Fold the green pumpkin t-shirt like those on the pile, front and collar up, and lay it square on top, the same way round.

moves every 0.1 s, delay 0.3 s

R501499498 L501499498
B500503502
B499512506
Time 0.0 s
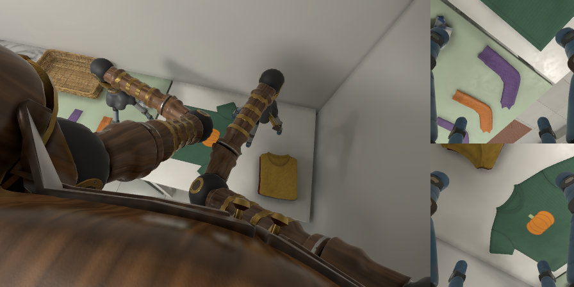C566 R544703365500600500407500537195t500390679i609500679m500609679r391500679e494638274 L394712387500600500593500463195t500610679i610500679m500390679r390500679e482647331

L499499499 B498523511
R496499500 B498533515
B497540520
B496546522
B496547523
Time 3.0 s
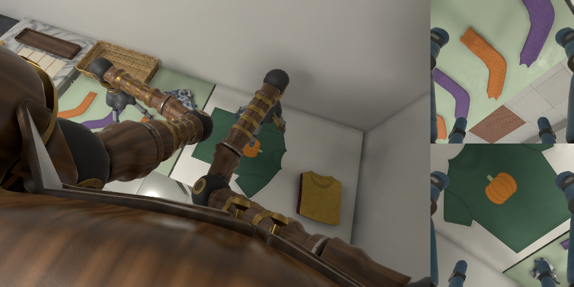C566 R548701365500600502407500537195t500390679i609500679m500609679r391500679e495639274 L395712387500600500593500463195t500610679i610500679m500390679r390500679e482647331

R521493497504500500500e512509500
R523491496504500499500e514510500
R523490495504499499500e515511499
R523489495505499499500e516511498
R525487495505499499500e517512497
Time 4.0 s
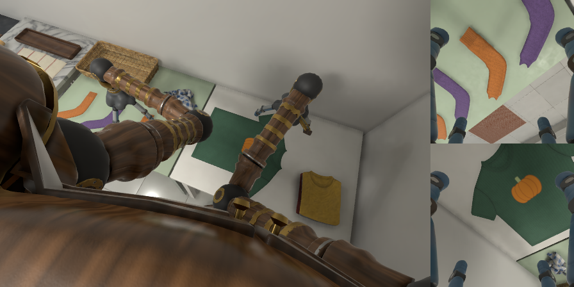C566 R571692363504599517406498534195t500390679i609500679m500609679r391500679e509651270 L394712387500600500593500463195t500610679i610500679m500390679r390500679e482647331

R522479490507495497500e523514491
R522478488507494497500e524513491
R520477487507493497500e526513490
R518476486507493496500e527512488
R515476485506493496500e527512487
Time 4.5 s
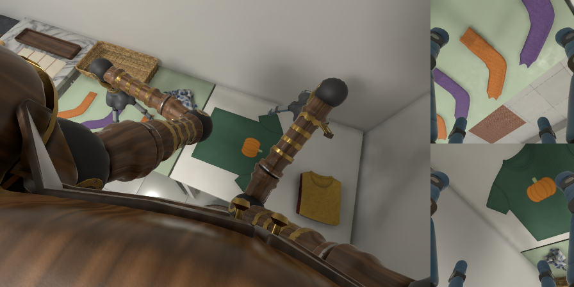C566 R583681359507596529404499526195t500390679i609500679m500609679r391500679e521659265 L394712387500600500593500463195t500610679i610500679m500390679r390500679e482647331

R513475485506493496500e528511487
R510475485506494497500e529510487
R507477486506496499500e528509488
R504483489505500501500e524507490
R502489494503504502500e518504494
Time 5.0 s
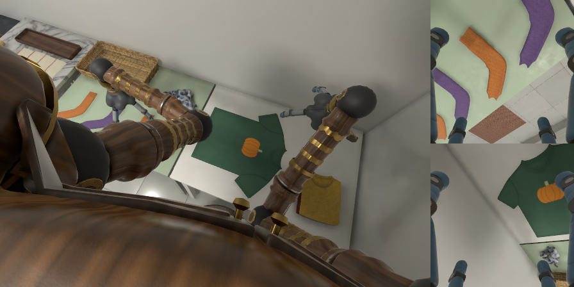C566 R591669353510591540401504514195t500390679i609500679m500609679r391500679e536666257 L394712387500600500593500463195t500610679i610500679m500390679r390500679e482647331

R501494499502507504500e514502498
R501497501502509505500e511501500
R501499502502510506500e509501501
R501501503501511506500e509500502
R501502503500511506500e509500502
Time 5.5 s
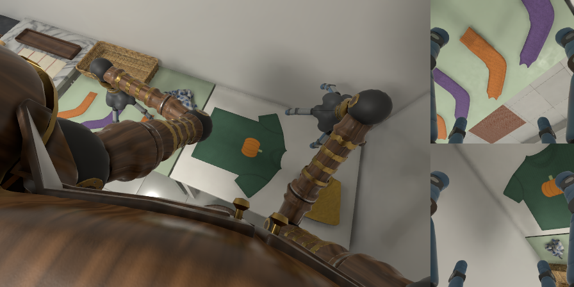C566 R593660350510588546402501519195t500390679i609500679m500609679r391500679e548670251 L394712388500600500593500463195t500610679i610500679m500390679r390500679e481647331

R501502502501512506500e508500502
R501503502501512506500e508501501
R501504502500512505500e508500501
R501504502500512505500e508500501
R501505501500512506500e508500500
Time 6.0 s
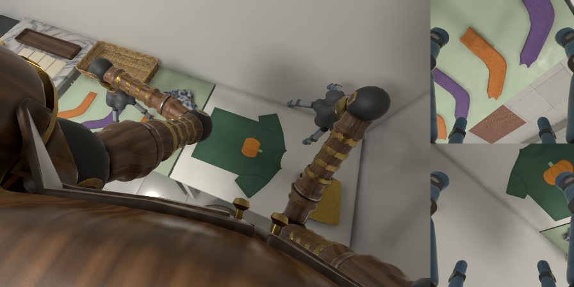C566 R593661352510589545409490540195t500390679i609500679m500609679r391500679e553670251 L394712387500600500593500463195t500610679i610500679m500390679r390500679e481647331

R501506500500513506500e508500500
R500507500500513506500e507500499
R500507499500512506500e507501499
R500507499500512505500e507501498
R500508498500512505500e506501498
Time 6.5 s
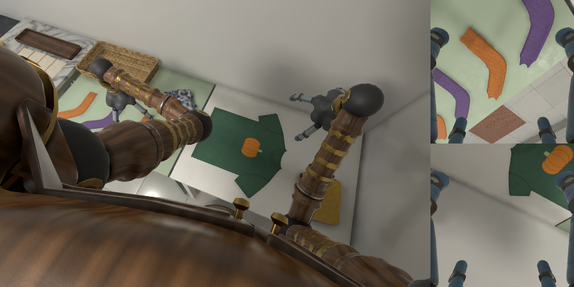C566 R593665353511590542423481561195t500390679i609500679m500609679r391500679e558670251 L394712387500600500593500463195t500610679i610500679m500390679r390500679e481647331

R499509498500512505500e506500498
R499509498499512506500e506500498
R499509497499512506500e506500499
R498509497499512505500e505500498
R498510497499512505500e505501497
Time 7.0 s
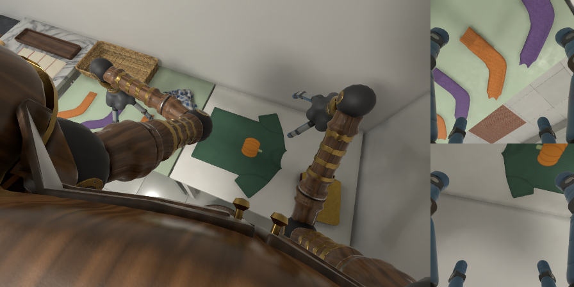C566 R593669353512592538442475577195t500390679i609500679m500609679r391500679e561671249 L394712387500600500593500463195t500610679i610500679m500390679r390500679e481647331

R498510496499512505500e505500497
R497510496499512505500e504501497
R497510496499511504500e503501497
R497511495499511504500e503501497
R497510495499511504500e503501497
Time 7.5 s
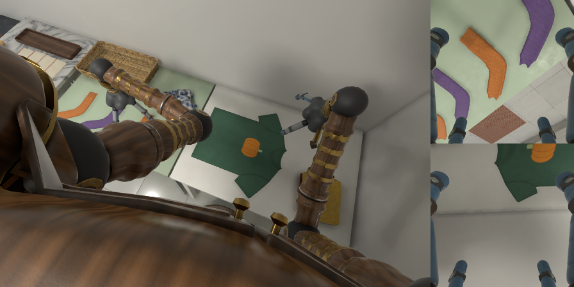C566 R591675352511593534465472589195t500390679i609500679m500609679r391500679e564671247 L394712387500600500593500463195t500610679i610500679m500390679r390500679e481647331

R497510496499511504500e503500498
R497509496499510504500e503500498
R497509495499510504500e503500497
R497510495499510504500e503501497
R497509495499509504500e502501498
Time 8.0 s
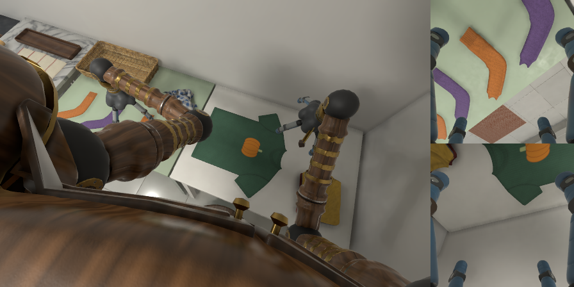C566 R589681350511595529487472595195t500390679i609500679m500609679r391500679e565672244 L394712388500600500593500463195t500610679i610500679m500390679r390500679e481647331

R496508495499509503500e502500498
R496508495499509503500e502500498
R497508495499508503500e502500498
R496508495499508503500e502500499
R497507496499508502500e502500499
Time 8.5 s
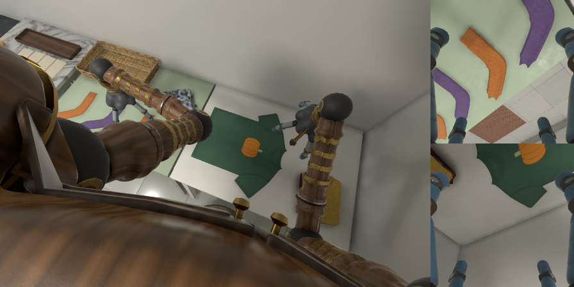C566 R587686348510596525506474596195t500390679i609500679m500609679r391500679e565672242 L394712388500600500593500463195t500610679i610500679m500390679r390500679e481647331

R497507496499507502500e501500499
R497506496499506502500e501500500
R496505496500505502500e502501500
R497504496500505502500e502500500
R498504496499505502500e502499500
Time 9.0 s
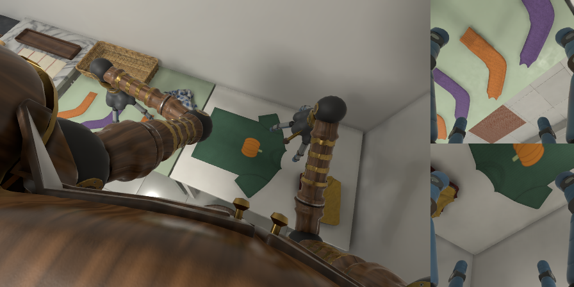C566 R585691347509597522522476595195t500390679i609500679m500609679r391500679e565672240 L394712388500600500593500463195t500610679i610500679m500390679r390500679e481647331

R498504497499505502500e502499501
R498504497500504501500e502500501
R498503497500503501500
R499502497500503501500
R499502498500502501500
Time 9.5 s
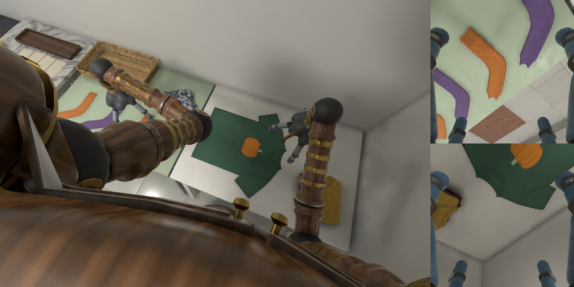C566 R583694346508598520532478592195t500390679i609500679m500609679r391500679e565672239 L394712388500600500593500463195t500610679i610500679m500390679r390500679e481647331

R499501498
R499500498500501500500
R500500498
hold
hold
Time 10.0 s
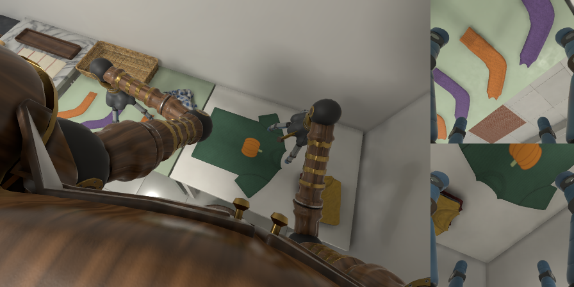C566 R583695345508598520536479591195t500390679i609500679m500609679r391500679e565673238 L394712388500600500593500463195t500610679i610500679m500390679r390500679e481647331

hold
hold
hold
R500499498
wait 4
L499498499
L497497499500501501500
L495495500500501502500
L493493500500501502500e494504498
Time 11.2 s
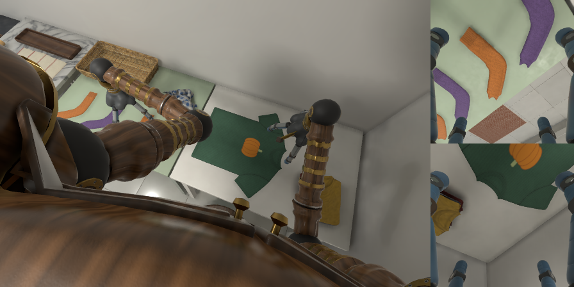C566 R582695345508598520536479591195t500390679i609500679m500609679r391500679e564673238 L394712388500600500593500463195t500610679i610500679m500390679r390500679e481647331

L492492501500502503500e492505497
L490491501500502503500e491505497
L489489501500502504500e490505497
L487489501500503505500e489507496
L487488501499504505500e488508495
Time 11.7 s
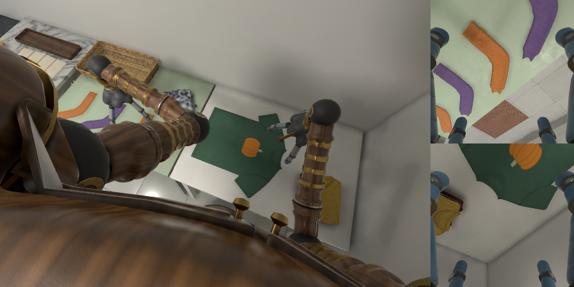C566 R582695345508598520536479591195t500390679i609500679m500609679r391500679e564673238 L391710388497600499592503460195t500610679i610500679m500390679r390500679e479649331

R501499498 L487487501499504505500e487508495
L488487501499504505500e486508493
L489486501499504506500e486509492
L489487500498505506500e485510490
L490487499498506506500e484510489
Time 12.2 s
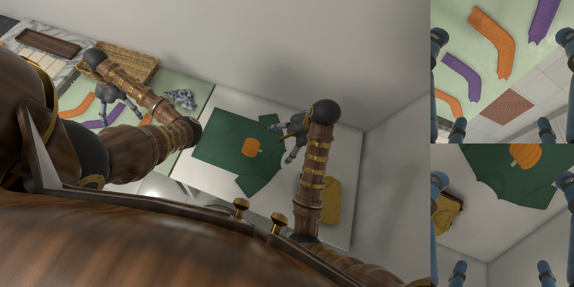C566 R583695345508598520536479591195t500390679i609500679m500609679r391500679e564673238 L383703390487599498588510454195t500610679i610500679m500390679r390500679e473653328

L492488499498506507500e484510488
L494490499497507507500e484511486
L497491499497507506500e484511485
L501491500498508506500e484510484
L505492504499509506500e486510483
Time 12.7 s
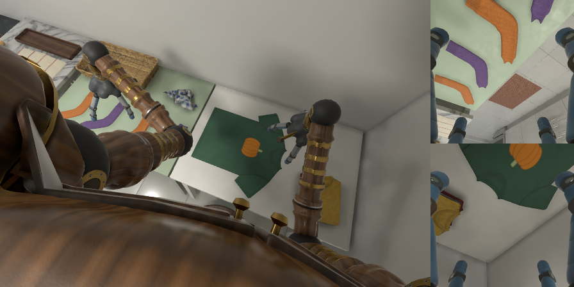C566 R583695345508598520536479591195t500390679i609500679m500609679r391500679e564673238 L377697390475597495581518445195t500610679i610500679m500390679r390500679e464658323

L511493508500511505500e487510482
L517494511502512504500e488509482
L522495513503513503500e489508482
L525495513503513502500e490507484
L527494513502513501500e490505488
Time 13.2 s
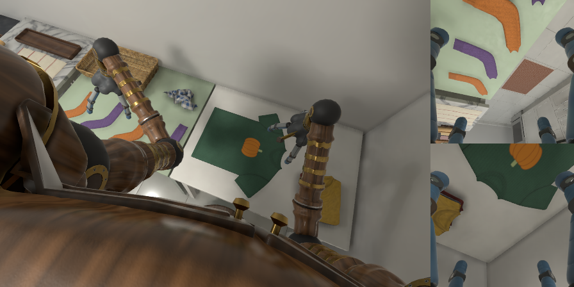C566 R583695345508598520536479591195t500390679i609500679m500609679r391500679e565673238 L378693393465594497570524432195t500610679i610500679m500390679r390500679e456664313

L528492513502513500500e491503492
L529492513502513499500e492503494
L530494511502513498500e493503494
L532495509502513498500e494502493
L535496506501513498500e494502493
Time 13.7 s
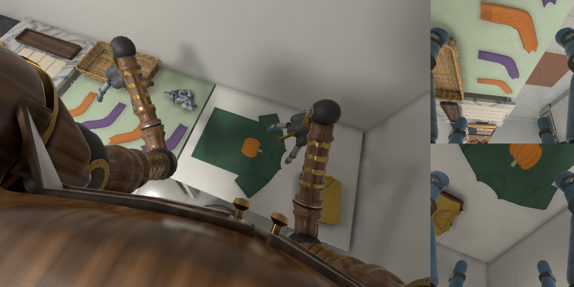C566 R583695345508598520536479591195t500390679i609500679m500609679r391500679e565673238 L392690401462592509550529419195t500610679i610500679m500390679r390500679e450668305

L536498503501513498500e494502493
L537499502500513497500e495502493
L538500500500513497500e496502493
L539502497499513497500e497502492
L540503494499513497500e497502492
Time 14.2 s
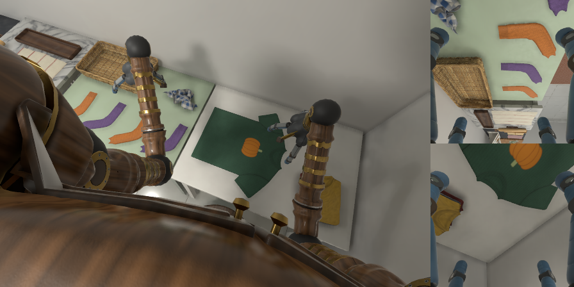C566 R583695345508598520536479591195t500390679i609500679m500609679r391500679e564673238 L412688407469593521527530408195t500610679i610500679m500390679r390500679e447669300

L540503493499513496500e498502492
L539504491498512496500e499502493
L539504490498512496500e499502493
L539504488498512496500e499502493
L538504487498511496500e500502493
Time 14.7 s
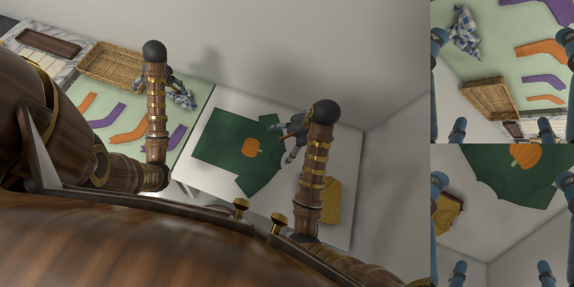C566 R583695345508598519536479591195t500390679i609500679m500609679r391500679e564673238 L434690405480595525506527404195t500610679i610500679m500390679r390500679e445671295

L536504486498510496500e500501493
L534503485498510496500e500501494
L532502485498510496500e501501494
L531502485498509496500e501501495
L529502486498508496500e501501496
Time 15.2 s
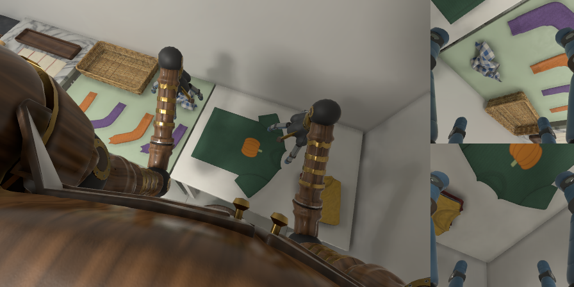C566 R583695345508598520536479591195t500390679i609500679m500609679r391500679e564673238 L455693399491596525487523404195t500610679i610500679m500390679r390500679e445672290

L527502486498508496500e501501496
L524501486499507497500e501501496
L521501487499506497500
L519501488498506497500
L517500489498505498500
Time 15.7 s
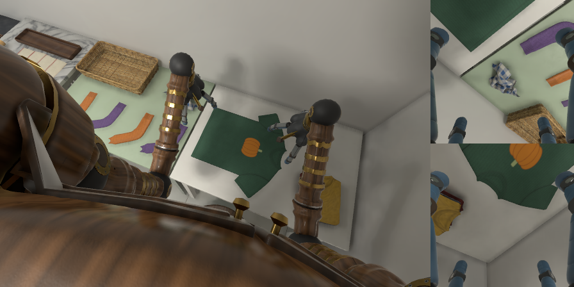C566 R583695345508598520536479591195t500390679i609500679m500609679r391500679e564673239 L471694392501598522473522406195t500610679i610500679m500390679r390500679e446672286

L514500491499504498500
L511500493500503498500
L508499494500502499500
L505499495499502499500
L502499497
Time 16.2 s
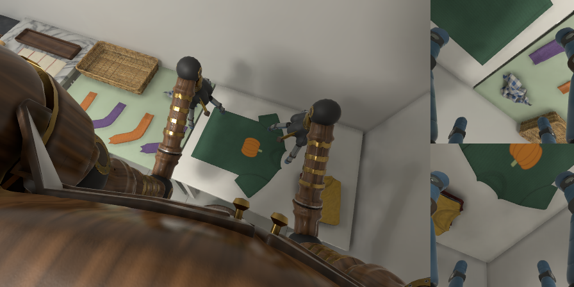C566 R583695345508598520536479591195t500390679i609500679m500609679r391500679e564673239 L481695386506598520465521409195t500610679i610500679m500390679r390500679e447673284

L500499499500500500500
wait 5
L499499498
hold
L500499498
hold
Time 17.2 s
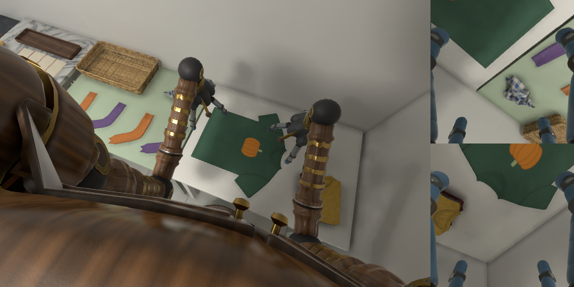C566 R583695345508598520536479591195t500390679i609500679m500609679r391500679e564673239 L483695385508598519464521409195t500610679i610500679m500390679r390500679e447673283

hold
Li501500500r499500500
Li509500496r491500496
Li517500492r483500492
Li524500487r477500487
Li524500485r476500485
Li519500486r480500486
Li510500492
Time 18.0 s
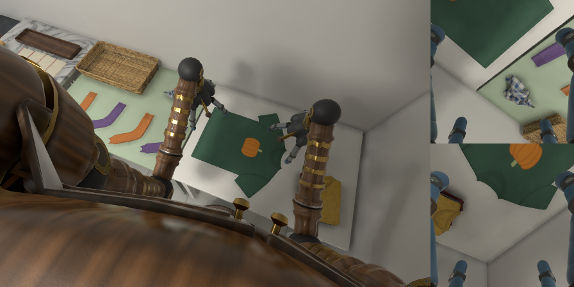C566 R583695345508598520536479591195t500390679i609500679m500609679r391500679e564673239 L483695385508598519464521409195t500610679i618500675m500390679r382500675e447673283

Li506500496
hold
Ri502500499r498500499
Ri510500496r490500496
Ri521500490r479500490
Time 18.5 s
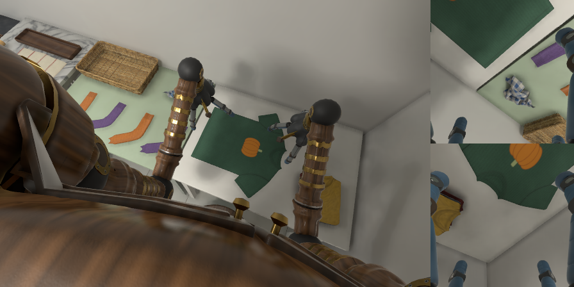C566 R583695345508598520536479591195t500390679i609500679m500609679r391500679e564673239 L483695385508598519464521409195t500610679i646500658m500390679r355500658e447673283

Ri525500487r475500487
Ri521500487r479500487
Ri516500488r484500488
Ri510500492r490500492
Ri506500495r494500495
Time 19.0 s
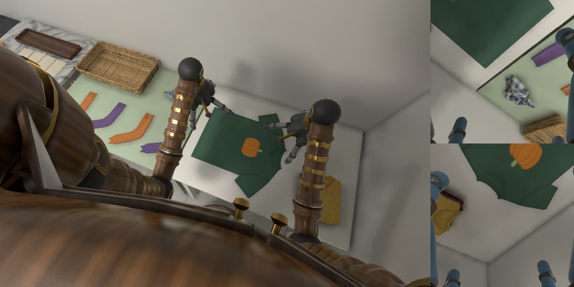C566 R583695345508598520536479591195t500390679i633500668m500609679r367500668e564673239 L483695385508598519464521409195t500610679i646500658m500390679r354500658e447673283

hold
R500500499
R500504499i502500498r499500499e503504502 L500503499e497504502
R500510499r498500498e503510502 L500510499e497510502
R500516498e503516502 L499516499e499517502
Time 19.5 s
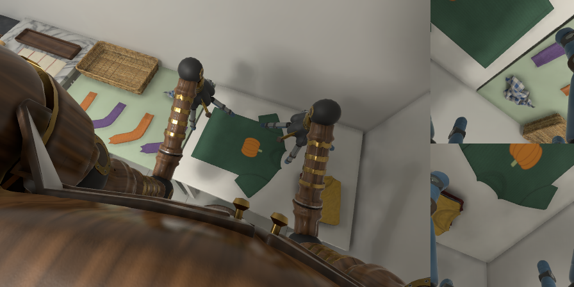C566 R583695345508598520536479591195t500390679i645500659m500609679r355500658e564673239 L483695385508598519464521409195t500610679i646500658m500390679r354500658e447673283

R499521499e502520501 L500520498e500520501
R500525499r497500497e500521500 L500525498e500521499
R500524499e499520501 L499524499e500521499
R500521498e501520502 L500521499e500520501
R500519498e502520502 L501519499e499520502
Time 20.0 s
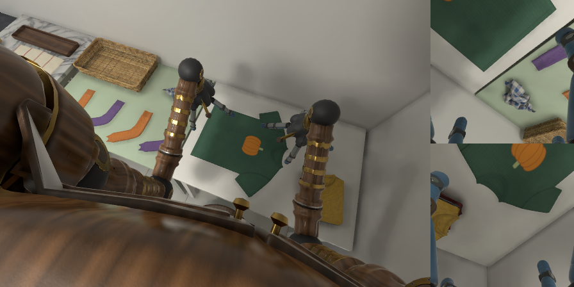C566 R582695345508598519536479591195t500390679i644500659m500609679r356500660e565673238 L483695385508598519464521409195t500610679i646500658m500390679r354500658e447673283

R500519499e502520502 L500520499e499520502
R499520499e502520502 L499520499e499520502
R500520499e502520502 L500520499e499520501
R500518499e502520503 L500518499e499520502
R500520499e501520502 L500520498e500520502
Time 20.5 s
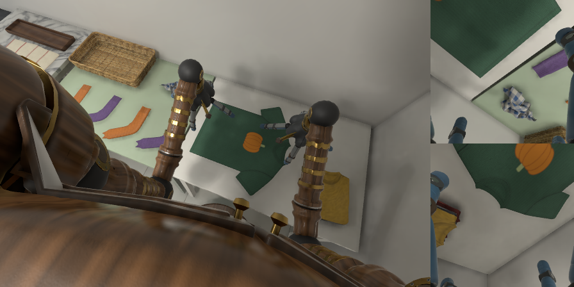C566 R582697345508598520536479591195t500390679i644500659m500609679r356500660e564672238 L482697385508598519464521409195t500610679i646500658m500390679r354500658e447672282

R500520499e502520502 L500520499e499520502
R500519499e502520503 L500518499e499520503
R500519499e502520502 L500519499e499520502
R500519499e502520502 L500519499e499520502
R500519498e502520502 L500519499e499520502
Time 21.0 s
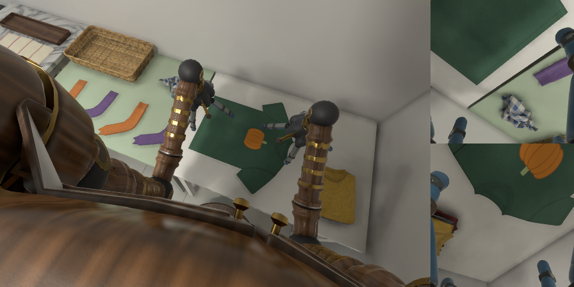C566 R582697345508598519536479591195t500390679i644500659m500609679r356500660e564672238 L482697385508598519464521409195t500610679i646500658m500390679r354500658e447672282

R500516498e503520503 L500516499e499520504
R500511499e505517505 L500511499e498517505
Re504508504 L500504499
R500501499
hold
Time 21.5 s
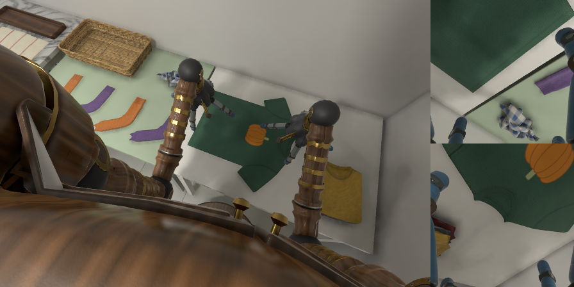C566 R583695345508598520536479591195t500390679i644500659m500609679r356500660e564672238 L483695385508598519464521409195t500610679i646500658m500390679r354500658e447672283

hold
hold
R501500501t500502500i502500498m500499500r498500498 L501500501t500498500m500502500
R501500502499500501500t500508500m500493500 L501500502t500492500m500507500
R501500503t500512500m500488500 L501500503t500488500m500512500
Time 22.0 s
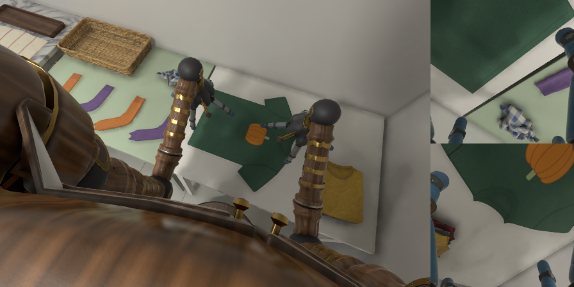C566 R582695345508598520536479591195t500390679i644500659m500609679r356500660e565673239 L482695385508598519464521409195t500610679i646500658m500390679r354500658e447673284

R502500504t500511500m500489500r497500497 L502501504499500500500t500489500m500511500
R502501504t500508500m500489500 L502501504t500492500m500511500
R502501504499500500500t500505500m500489500 L501501504t500495500m500511500
R502501504t500505500m500489500 L501500504499500500500t500495500m500511500
R502501505499500500500t500506500m500489500 L502501505499500501500t500494500m500511500
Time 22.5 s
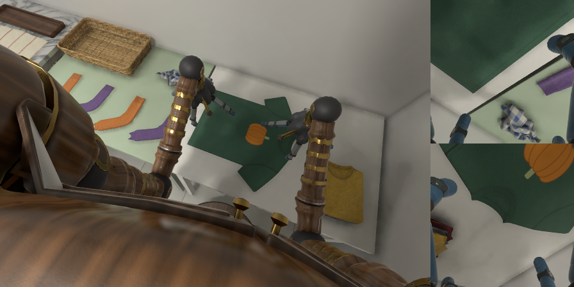C566 R583695347507598519536480591173t500404679i644500660m500597679r358500661e567672241 L483695387507598518464520409173t500596679i646500658m500404679r354500658e446673286

R502501505499500501500t500507500m500489500 L502501506t500493500m500511500
R503501505t500508500m500489500 L502501506499500500500t500492500m500511500
R503501506t500508500m500489500 L502501506t500492500m500512500
R502502506499500500500t500508500m500489500 L503502506499500500500t500492500m500512500
R502503506498500501500t500508500m500488500 L503502506t500492500m500512500
